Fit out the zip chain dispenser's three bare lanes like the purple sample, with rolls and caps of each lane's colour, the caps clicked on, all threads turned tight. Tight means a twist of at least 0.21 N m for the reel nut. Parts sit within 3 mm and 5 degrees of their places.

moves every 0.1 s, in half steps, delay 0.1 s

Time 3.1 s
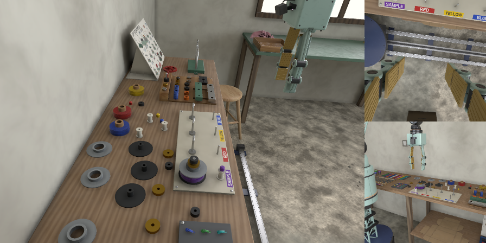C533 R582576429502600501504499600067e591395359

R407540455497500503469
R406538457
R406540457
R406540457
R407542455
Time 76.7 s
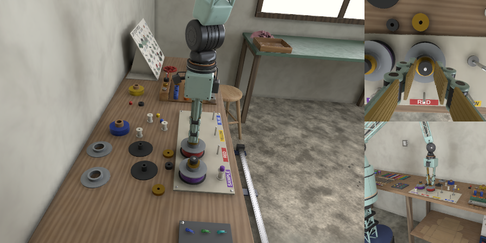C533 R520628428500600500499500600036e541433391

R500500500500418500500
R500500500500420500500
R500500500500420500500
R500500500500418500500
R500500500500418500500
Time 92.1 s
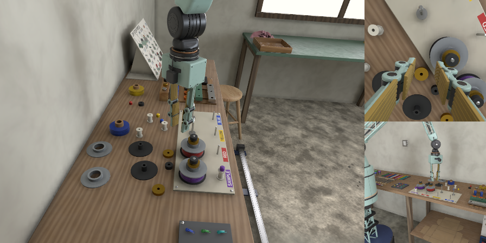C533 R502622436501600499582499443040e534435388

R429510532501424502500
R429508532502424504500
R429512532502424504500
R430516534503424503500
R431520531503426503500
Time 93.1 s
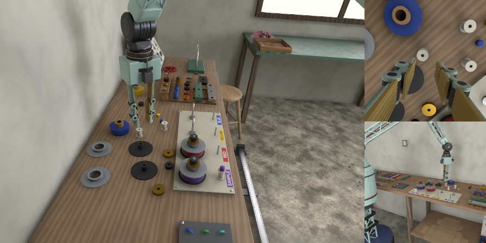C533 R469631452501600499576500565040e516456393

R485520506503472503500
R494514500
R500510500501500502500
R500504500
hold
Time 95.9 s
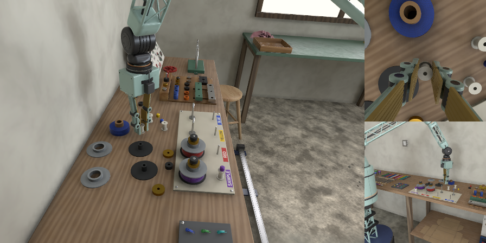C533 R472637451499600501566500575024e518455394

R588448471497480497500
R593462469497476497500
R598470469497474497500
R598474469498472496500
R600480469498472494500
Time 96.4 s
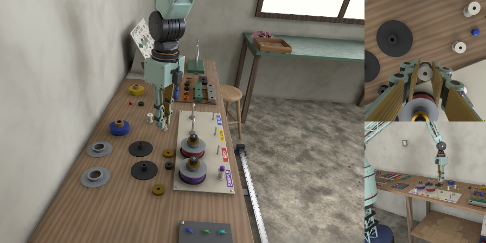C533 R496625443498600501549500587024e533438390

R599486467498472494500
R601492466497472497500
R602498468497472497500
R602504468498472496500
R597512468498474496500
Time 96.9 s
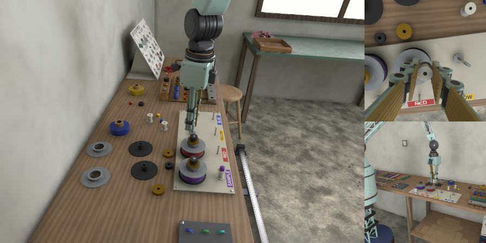C533 R522622434498600501525500597024e548430391

R593522469498474496500
R577532476498476496500
R555538481498480496500
R530534489
R514526496498496496500
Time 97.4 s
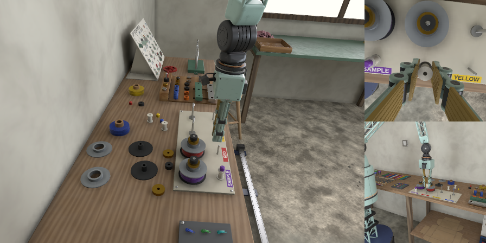C533 R542629428499600500504500600024e556432397

R504514498
hold
hold
hold
hold
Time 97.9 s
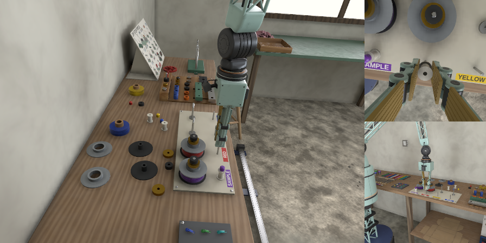C533 R543632428500600500504500600024e555434398

R500502500
R500504500
R500508500
R500512500
R500512500
R500512500
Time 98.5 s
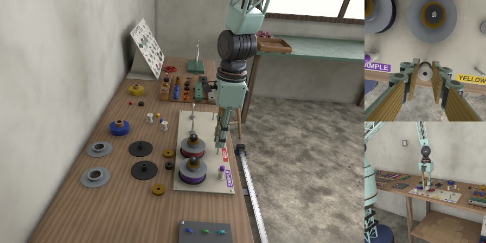C533 R543634428500600500504500600024e555436399

R500510500
R500510500
hold
hold
hold
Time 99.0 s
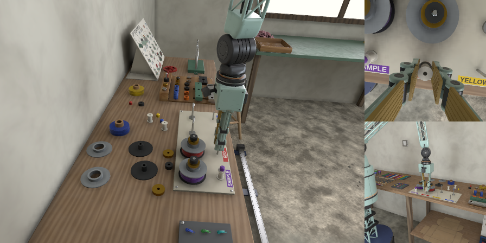C533 R543636428500600500504500600024e554437400

R500520500
R500540500
R500544500
R500526500
R500512500
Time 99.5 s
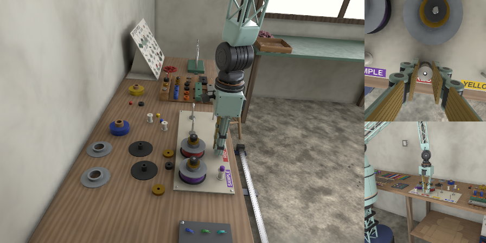C533 R543643428500600499504501600024e552443405

hold
hold
hold
R499500498500500500514
hold
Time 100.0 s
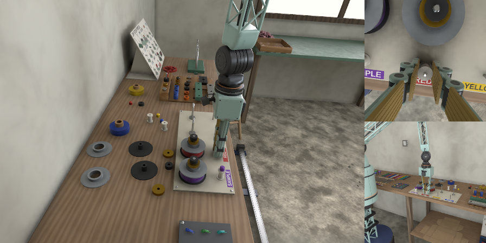C533 R543644428500600500504500600024e552444405

R500500500
hold
hold
hold
R500466500
R500430500
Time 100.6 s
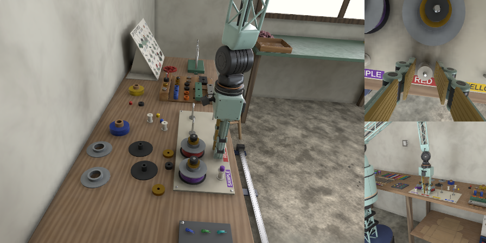C533 R543644427500600500504500600038e553442404

R502400499
R500394500
R498388501
R500390500
R500406500
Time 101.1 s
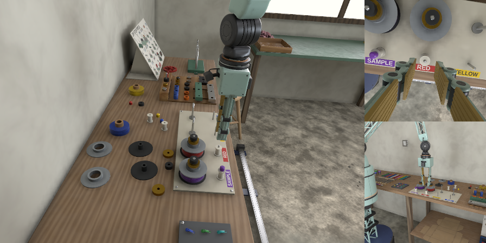C533 R543616427500600501504499600038e560420386

R500428500
R500460500
hold
R499502503
hold
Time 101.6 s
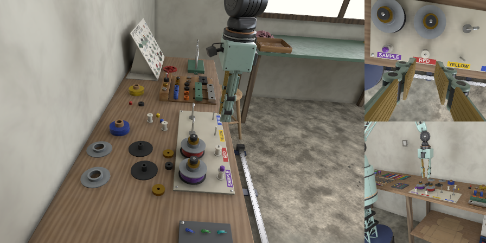C533 R543604427500600500504500600038e563414379

B500499500
B500492500
R500500500 B500479500
B500465500
B500453500
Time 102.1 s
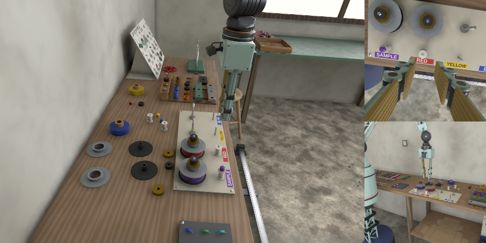C533 R543604433500600501504499600038e563413387

B500446500
B500443500
B500446500
B500453500
B500464500
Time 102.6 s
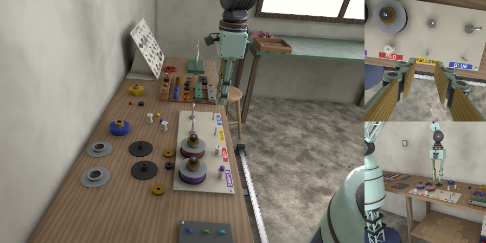C533 R544604461500600500504500600038e565414415

B500478500
hold
hold
hold
hold
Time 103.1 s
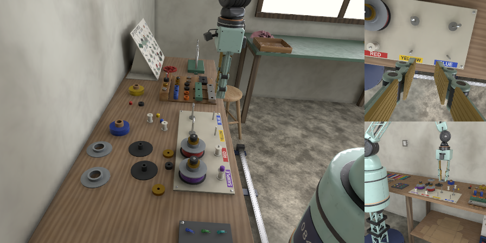C533 R545604469500600499504501600038e565414420

hold
hold
R479506511500500500492
R451512523
R424520536
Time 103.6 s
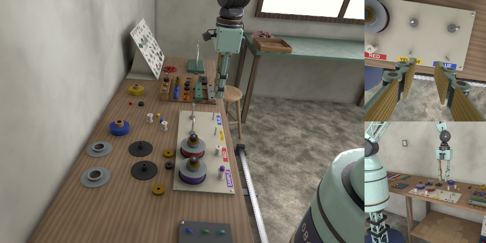C533 R540605471500600500504500600032e562416422

R410524545
R402528550
R399528549
R399528549
R397528550
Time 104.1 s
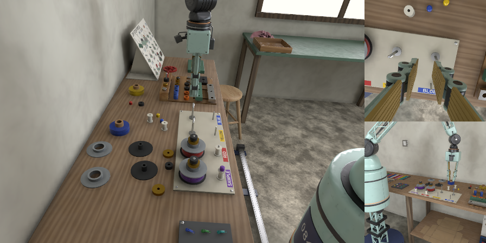C533 R515612483502600498504501600030e545429428

R398530552
R400530551
R401532548
R401532548
R400532551
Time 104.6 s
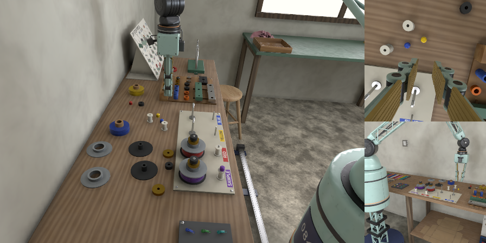C533 R488620496502600498504502600030e530445434

R400534551
R400536551
R401538548
R404540550
R407542548
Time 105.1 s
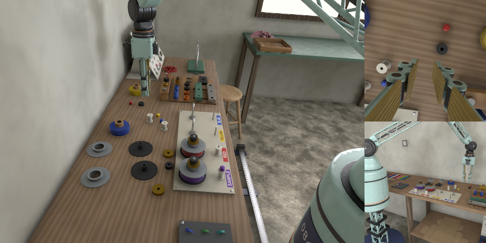C533 R462629509502600498504502600030e515468440

R418544541
R434542534
R457536522
R477526512
R492514506
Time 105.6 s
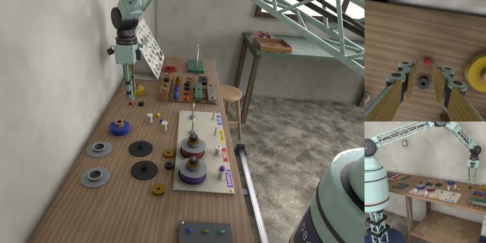C533 R447639516502600498504501600030e507486443

R499504503
hold
hold
R501518502
R503536501
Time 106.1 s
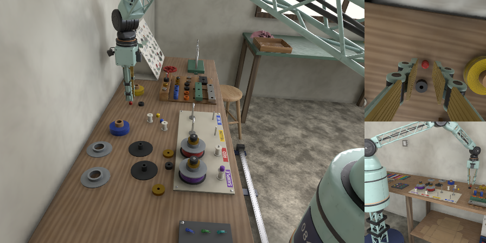C533 R447640517500600500504500600030e507486443

R503540501
R502526499
R500510500
hold
hold
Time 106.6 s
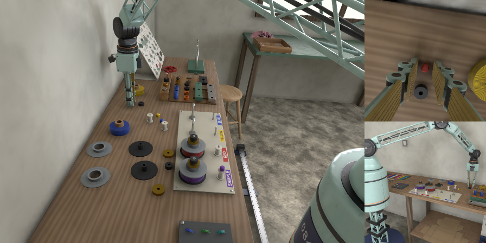C533 R447646517500600500504500600030e506490444

R500498500501500502479
R500500500
hold
hold
hold
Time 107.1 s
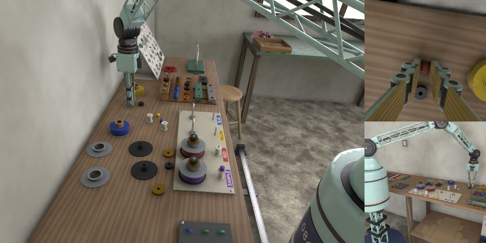C533 R447646517499600500504500600015e507489444

hold
hold
hold
R506478493
R515458485
R536440467
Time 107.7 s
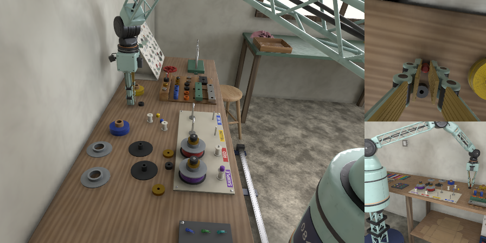C533 R449642515499600501504499600015e508484443

R555444451
R567450437
R571456433
R575468431
R579472430
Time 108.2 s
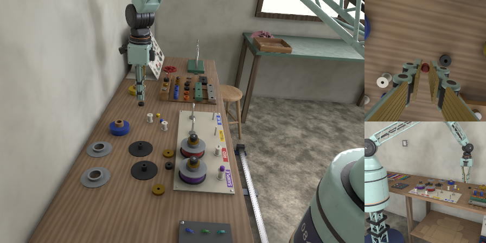C533 R466630500498600502504498600015e517458435

R578476428
R578480428
R578484428
R580486427496500495500
R580488427
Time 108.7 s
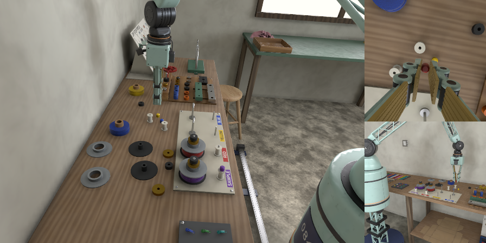C533 R487624480498600502504498600015e527440428

R578492428
R578494428
R578496428
R580496427
R581498429
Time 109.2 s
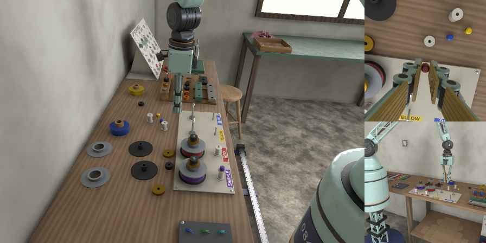C533 R507622461498600502504498600015e535429422

R580502427
R580504427
R580508427
R578510428
R576516429
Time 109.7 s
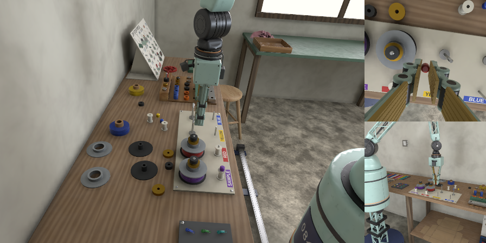C533 R529623442499600502504499600015e543423421

R573522430
R560528442
R545530457
R528530475
R514526487
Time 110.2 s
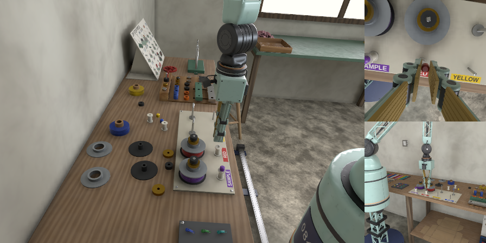C533 R543630428499600501504499600015e544428427

R503514497
hold
hold
R500500500
R500502500
R500504500
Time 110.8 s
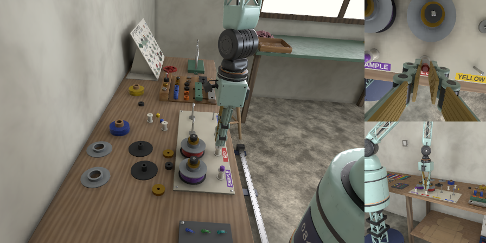C533 R543632428500600500504500600015e543430428

R500506500
R500510500
R500510500
R500510500
R500510500
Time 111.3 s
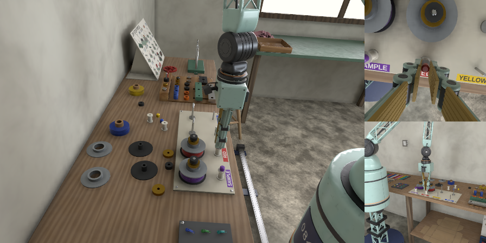C533 R544634428500600500504500600015e542432430

R500510500
R500508500
R500500500
hold
hold
hold
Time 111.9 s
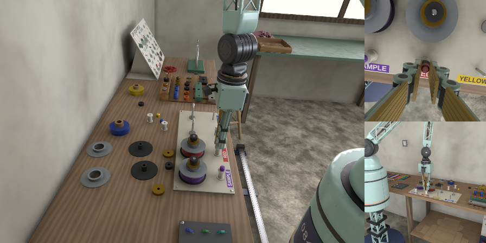C533 R543635428500600500504500600015e542433431

hold
hold
R500500500500500500510
R500500500500500500509
hold
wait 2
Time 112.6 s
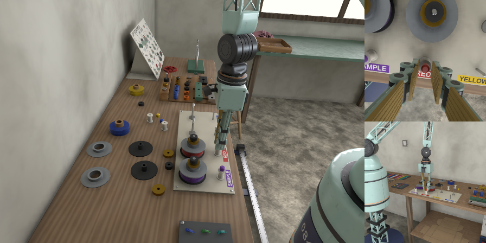C533 R543635428500600500504500600024e542433431

hold
R500496500
R500484500
R500478500
R500482500
R500492500
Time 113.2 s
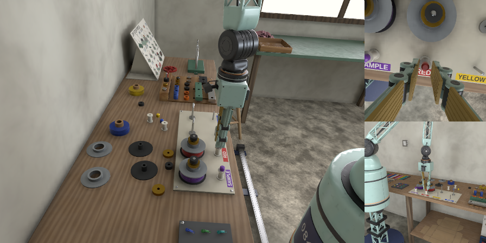C533 R543632428500600500504500600024e543429428

hold
hold
R500500500500500500476
hold
hold
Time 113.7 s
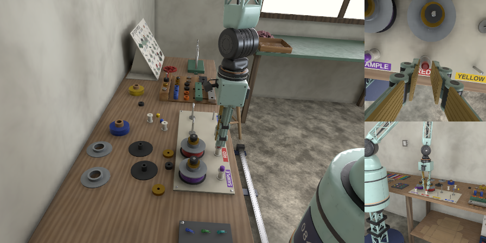C533 R544631428500600500504500600011e544429428

hold
hold
R500504500
R498510501
R498514501
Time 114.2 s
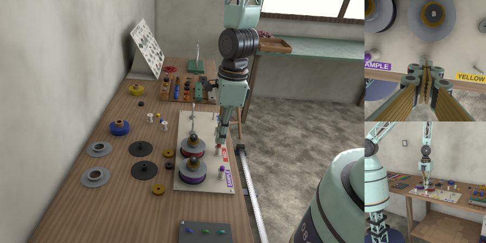C533 R543632428500600500504500600000e543430428

R500516500
R500518500
R500524500
hold
R500524500
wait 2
R500510500
R499494498500500500530
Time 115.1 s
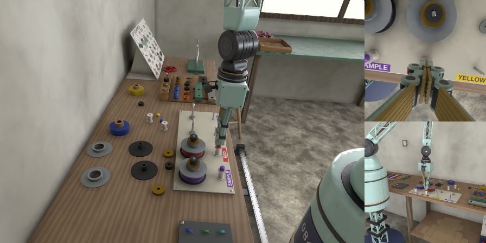C533 R543633428500600500504500600000e543430429

R492476497
R482460493
R454454483
R428458474
R411470468
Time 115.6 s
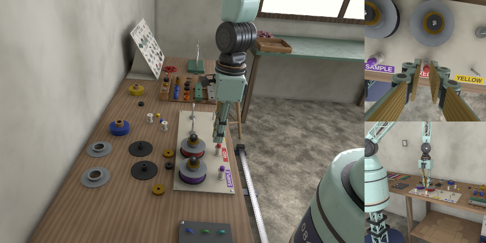C533 R537625425500600501504499600032e540421416

R406482468
R403492467
R401498466
R403504465
R401510466
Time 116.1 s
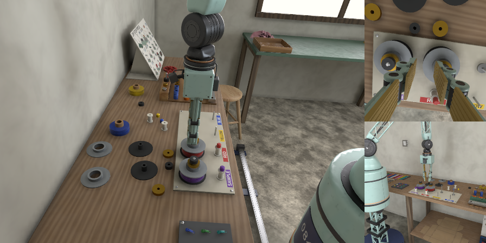C533 R512622416500600501504499600036e523421401

R400516464
R405524464
R409534465
R415540469
R433544474
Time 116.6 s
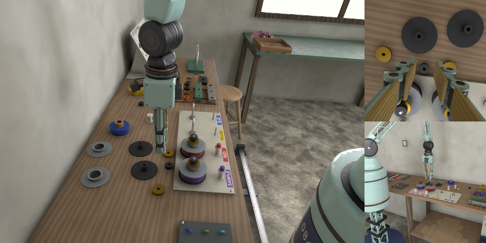C533 R487627407501600501504499600036e505429391

R454546483
R476538490
R488528497
R497514499
hold
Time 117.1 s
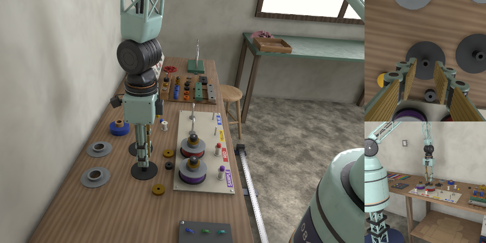C533 R478637404501600500504500600036e497437392

hold
hold
R500522500
R498542501
R498544501
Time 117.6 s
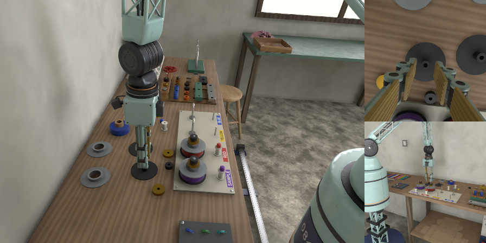C533 R478640404500600500504500600036e495440393

R500528500
R502514499500500500500
hold
hold
R502498499500500500475
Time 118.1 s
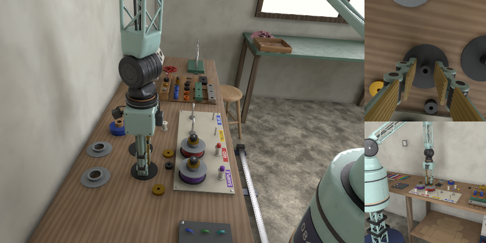C533 R478645404500600500504500600036e493444395

R500500500
hold
hold
hold
hold
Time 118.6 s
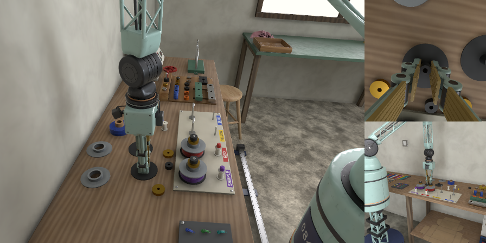C533 R478645404500600500504500600019e493444395

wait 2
R506478508
R515454520
R534438540
R547440560
R561446576
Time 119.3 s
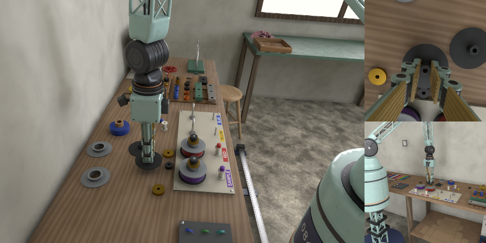C533 R484634412499600500503500600019e504434398

R565452581
R566462585
R566468585
R569472586
R570476588
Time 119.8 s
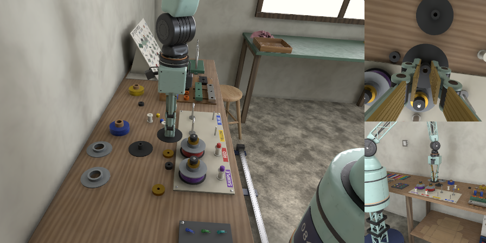C533 R502624434499600499504501600019e525426410

R571482590
R567488587
R561492576
R551498563
R536508543
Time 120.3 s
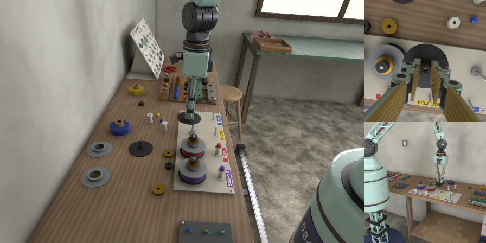C533 R518620455499600499504502600019e541425422

R520512526
R507510512
hold
hold
hold
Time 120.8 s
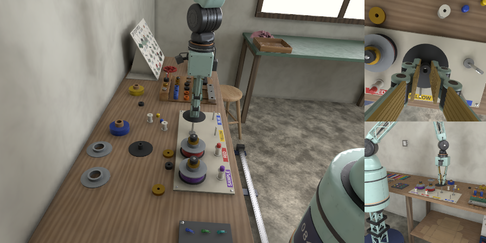C533 R521622458500600500504500600019e542426424

hold
R500502500
R500504500
R500508500
R500510500
R500510500
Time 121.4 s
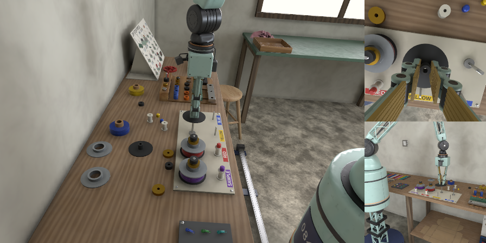C533 R521623458500600500504500600019e541428425

R500510500
R500512500
R500512500
R500512500
R499512498
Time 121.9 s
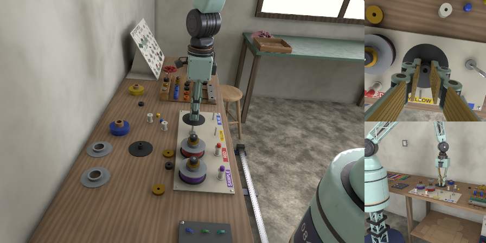C533 R521626458500600500504500600019e540430427

R500512500
R500510500
R500510500
R500512500
R500508500
